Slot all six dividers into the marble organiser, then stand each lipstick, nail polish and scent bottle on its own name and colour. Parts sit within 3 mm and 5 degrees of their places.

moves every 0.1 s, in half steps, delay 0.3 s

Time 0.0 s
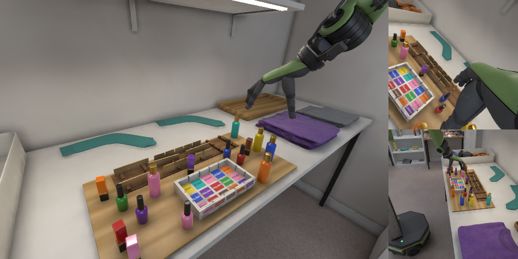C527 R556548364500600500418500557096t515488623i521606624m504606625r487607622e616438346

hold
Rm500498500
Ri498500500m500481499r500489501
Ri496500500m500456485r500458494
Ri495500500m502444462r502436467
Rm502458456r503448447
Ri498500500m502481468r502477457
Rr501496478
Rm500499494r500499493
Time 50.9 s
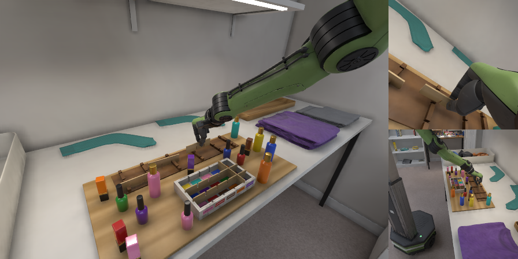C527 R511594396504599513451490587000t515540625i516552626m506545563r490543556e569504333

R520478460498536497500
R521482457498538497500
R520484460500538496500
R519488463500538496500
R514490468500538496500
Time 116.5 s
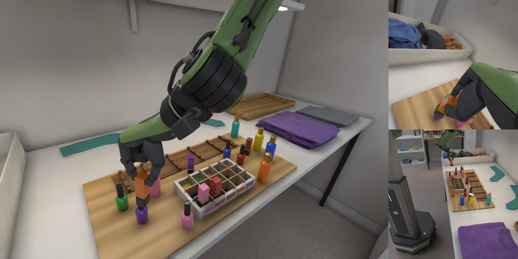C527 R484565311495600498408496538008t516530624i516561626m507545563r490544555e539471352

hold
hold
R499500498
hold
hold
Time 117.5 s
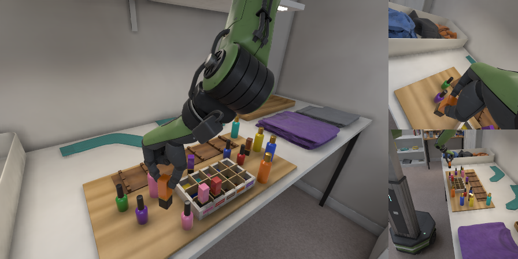C527 R490566312498600499411498546008t516530624i516561626m507545563r490544555e538470352

B500500496
B500500486
B500500470
B500500454
R504500502 B500500441
R504500502500502500500 B500500432
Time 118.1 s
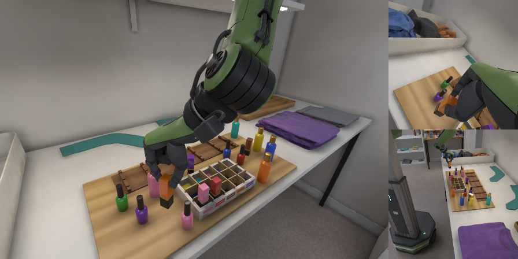C527 R492566314498600499412498548008t516530624i516561626m507545563r490544555e543470354

B500500426
B500500425
B500500427
B500500432
B500500440
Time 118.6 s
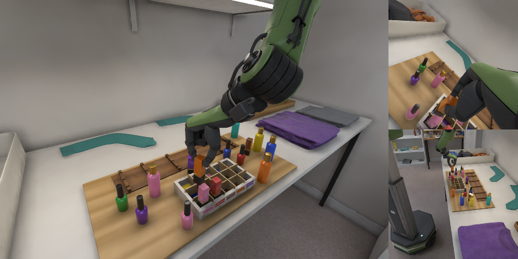C527 R513566334498600500426499567008t516530624i516561626m507545563r490544555e572470361

B500500452
B500500467
R497498499 B500500484
R496498498500498500500
R496500498
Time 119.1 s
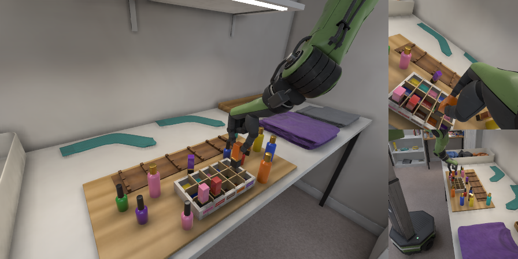C527 R536566347498600500442499581008t516530624i516561626m507545563r490544555e597470362

hold
hold
R500502500
R500508500501498502500
R498518501501496502500
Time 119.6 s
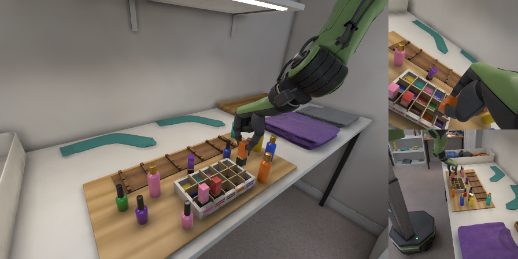C527 R537566348498600500442499582008t516530624i516561626m507545563r490544555e598470361

R498526501501494502500
R497534499502494499500
R493538497502498499500t504517495
R493538497500504500500
R493536500500508500500
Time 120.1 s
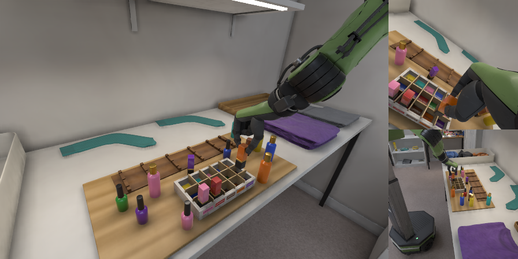C527 R537570348497600501440498580008t516530624i516561626m507545563r490544555e613486353

R497534502499506498500
R497534502t500516494
R499532503497500499500
R498532501
R498532501497500499500
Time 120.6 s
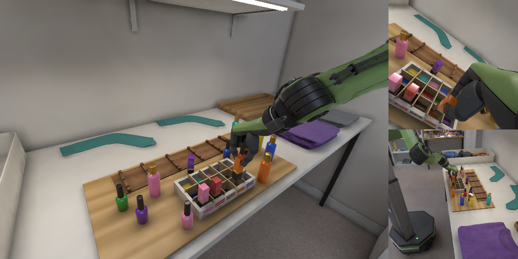C527 R536579348498600500442498582007t518531624i516561626m507545563r490544555e620502341

R501534502
R499522503499500498500
R499510503
hold
Rt500515496i502482494
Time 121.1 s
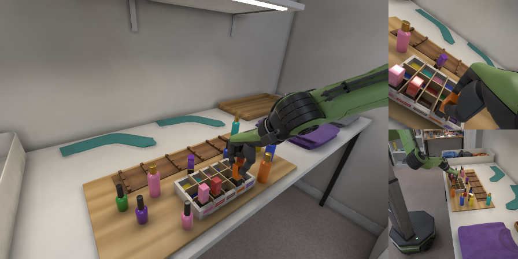C527 R536588348499600498442501582007t517532623i516562626m507545563r490544555e620512333

R502498499
R502496499499500503500
R502496496498500504500
hold
R502502496
